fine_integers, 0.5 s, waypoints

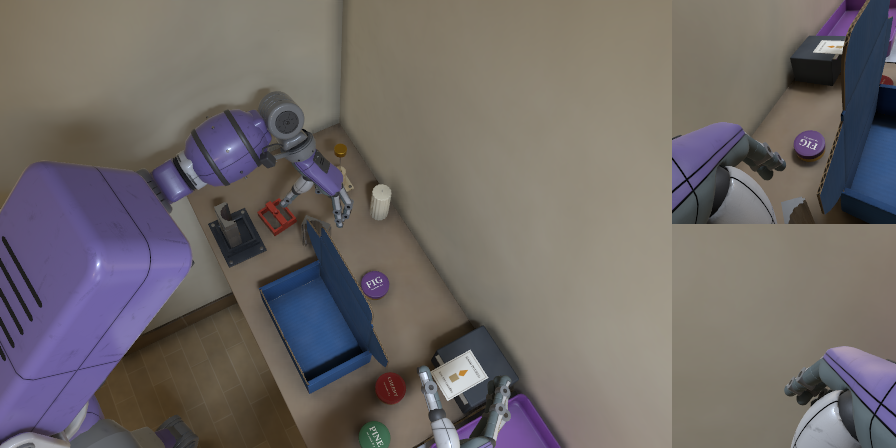R 452 -287 385, 73 68 9, 67 -68 -30, 96, tips 15 -12 123, 21 106 124, 4 106 125, -13 107 122. L 560 141 150, -32 -1 -95, -54 82 18, 96, tips 15 12 123, 24 -105 124, 6 -106 125, -10 -41 66. Base. Camera 196 -296 1177, 33 33 -89, 73 -68 1
45216,-28701,38533,-16877,-3737,-16355,9600,1493,-1202,12307,2112,10564,12424,394,10632,12533,-1255,10667,12163,56027,14095,14971,8483,-26996,-1295,9600,1512,1173,12318,2404,-10533,12446,636,-10597,12529,-1005,-4050,6610,0,0,0

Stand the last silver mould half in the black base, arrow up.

45175,-28674,38549,-16871,-3750,-16353,9600,1492,-1200,12307,2112,10562,12425,393,10631,12533,-1256,10666,12164,56168,13474,14016,5995,-27726,-2110,9600,1526,1185,12301,2400,-10535,12463,632,-10540,12522,-1006,-4045,6547,-3,-17,-2
